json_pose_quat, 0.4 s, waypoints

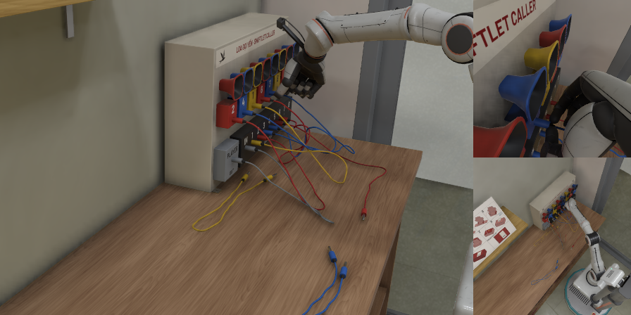R 780 -369 184, 48 13 -87, 4 -99 -13, 0, tips 24 51 153, 26 80 155, 9 62 99, -14 57 88, -30 57 78. Base. Camera 174 1243 684, 38 -84 -37, -90 -43 4
{"arm": {"position": [0.780, -0.369, 0.184], "rotation": [0.066, -0.966, -0.003, -0.251], "gripper": 0.000, "thumb": [0.024, 0.051, 0.153], "index": [0.026, 0.080, 0.155], "middle": [0.009, 0.062, 0.099], "ring": [-0.014, 0.057, 0.088], "little": [-0.030, 0.057, 0.078]}, "base": [0.000, 0.000, 0.000]}

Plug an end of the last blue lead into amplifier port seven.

{"arm": {"position": [0.776, -0.368, 0.188], "rotation": [0.067, -0.966, -0.005, -0.250], "gripper": 0.012, "thumb": [0.024, 0.043, 0.155], "index": [0.025, 0.090, 0.156], "middle": [0.009, 0.062, 0.103], "ring": [-0.014, 0.058, 0.092], "little": [-0.031, 0.056, 0.082]}, "base": [0.000, 0.000, -0.001]}
